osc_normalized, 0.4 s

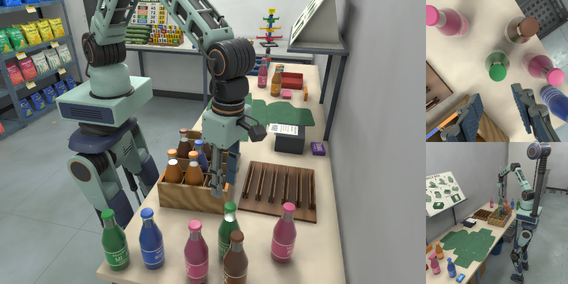R 503 -330 227, -3 1 -100, -34 -94 0, 45. Base. Camera 617 -853 655, -22 83 -52, 97 26 0

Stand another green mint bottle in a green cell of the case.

[0.103, -0.083, -0.053, -0.009, -0.015, 0.000, 0.34, 0.000, 0.000, 0.000]
